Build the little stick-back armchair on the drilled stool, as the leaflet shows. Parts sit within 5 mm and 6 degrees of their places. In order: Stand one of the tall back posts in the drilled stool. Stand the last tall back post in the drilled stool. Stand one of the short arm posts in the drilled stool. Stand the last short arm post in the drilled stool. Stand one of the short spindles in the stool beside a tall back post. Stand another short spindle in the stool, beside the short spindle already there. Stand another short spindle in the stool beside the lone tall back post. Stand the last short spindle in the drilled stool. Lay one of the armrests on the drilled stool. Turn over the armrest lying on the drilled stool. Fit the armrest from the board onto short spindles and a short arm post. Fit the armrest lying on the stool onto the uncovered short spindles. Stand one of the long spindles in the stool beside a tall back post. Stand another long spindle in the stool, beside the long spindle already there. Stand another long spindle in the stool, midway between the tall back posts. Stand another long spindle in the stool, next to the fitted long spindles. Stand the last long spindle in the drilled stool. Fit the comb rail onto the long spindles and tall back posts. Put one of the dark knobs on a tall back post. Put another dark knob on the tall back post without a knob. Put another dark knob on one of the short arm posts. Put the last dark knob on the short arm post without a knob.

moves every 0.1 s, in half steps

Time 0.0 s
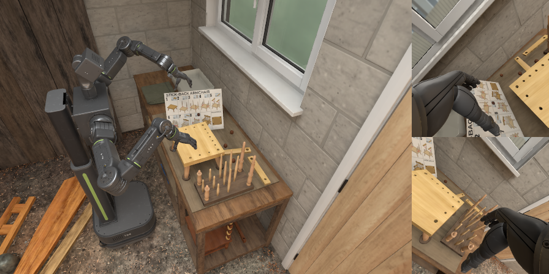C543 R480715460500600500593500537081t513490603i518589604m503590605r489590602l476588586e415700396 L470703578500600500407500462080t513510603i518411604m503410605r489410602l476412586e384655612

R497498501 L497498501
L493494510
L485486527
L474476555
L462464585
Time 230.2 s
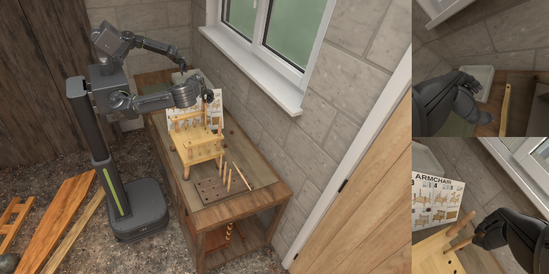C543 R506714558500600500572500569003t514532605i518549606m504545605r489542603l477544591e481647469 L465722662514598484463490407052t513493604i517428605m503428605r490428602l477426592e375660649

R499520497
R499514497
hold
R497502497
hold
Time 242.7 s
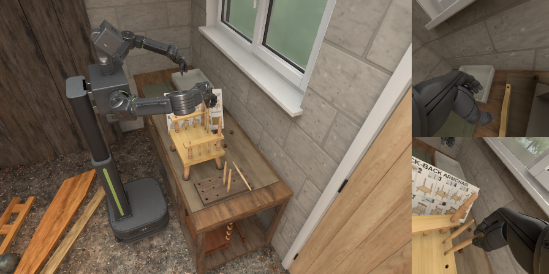C543 R509716550500600500544500590003t513530605i518547606m504545606r489539602l477541592e481649460 L465722662514598484463490407052t513493604i517428605m503428605r490428602l477426592e375660649

R499512491
R500518487
R498518487t502504499i499496499
Rt501501500i500499500
R497506495t500499500i500501500m500501500r500501500l500501500
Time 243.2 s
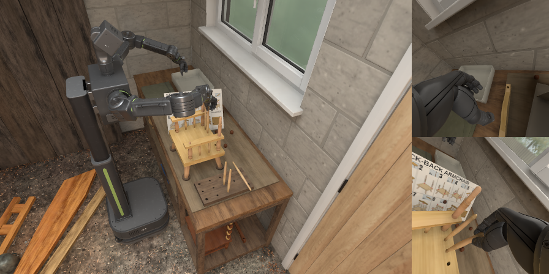C543 R510720548500600500544499590004t513530605i518548607m504544605r489539602l477541592e481651459 L465722662514598484463490407052t513493604i517428605m503428605r490428602l477426592e375660649

Rm500502501r500502500l500502500
Rt500498500i500502500m500503501r500503500l500503500
R499500497t500498500i500503500m500503500r500503500l500503500
Rt500495500i500506500m500507500r500507500l500505500
Rt500497500i500504499r500511500l500510500
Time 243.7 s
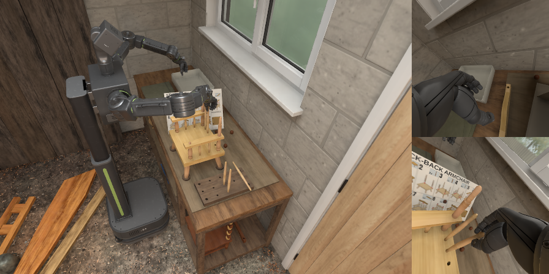C543 R510720548500600500544500590011t513527605i518551606m504548605r489543602l477545592e481651459 L465722662514598484463490407052t513493604i517428605m503428605r490428602l477426592e375660649

Rt500499500r500510500
Rl500507500
R498496499t500499500m500502500r500504500l500505500
R498478499t500497500i500503500m500504500r500505500l500506500
R499458497e494480500
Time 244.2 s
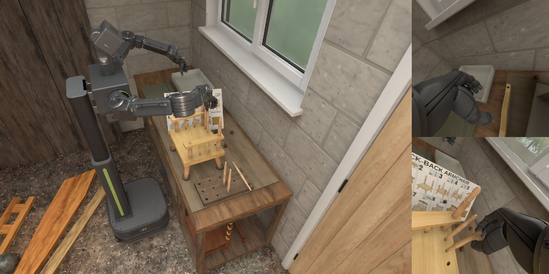C543 R510718548500600500544500590019t513524605i518555605m504555606r489556602l477557592e481651458 L465722662514598484463490407052t513493604i517428605m503428605r490428602l477426592e375660649

R502438494
R509430486
R529440467
R552458447
R575480429
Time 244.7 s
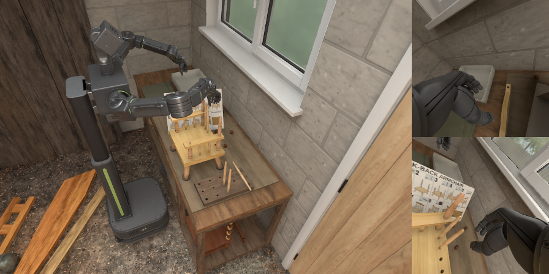C543 R515707543500600500545500590022t513522605i518557605m504557606r489557602l477559592e478648454 L464722662514598484463490407052t513493604i517428605m503428605r490428602l477426592e375660649

R590492415e496530465
R596498409e497532470
R597498407503500499500e501534477
R593502406e498534479
R589506400e501536484
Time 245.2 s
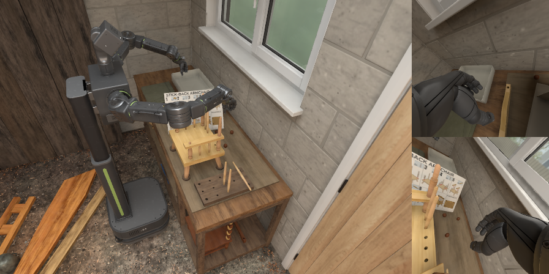C543 R536706524500600502544499590022t513522605i518557605m504557606r489557602l477559592e478654447 L465722662514598484463490407052t513493604i517428605m503428605r490428602l477426592e375660649

R576514392e498534480
R564522386e495532477
R543532379501500498500
R524538378
R504546375
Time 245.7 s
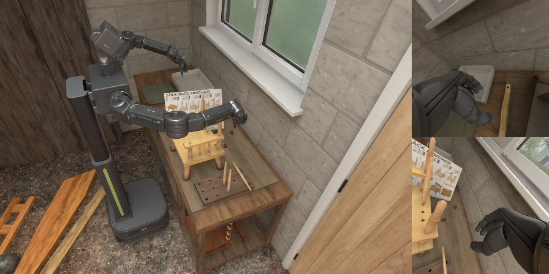C543 R547712500501600502544498590022t513522605i518557605m504557606r489557602l477559592e475662440 L465722662514598484463490407052t513493604i517428605m503428605r490428602l477426592e375660649

R491550377501502498500
R480554378
R475554381
R473556380500500500500e463522452
R475556383
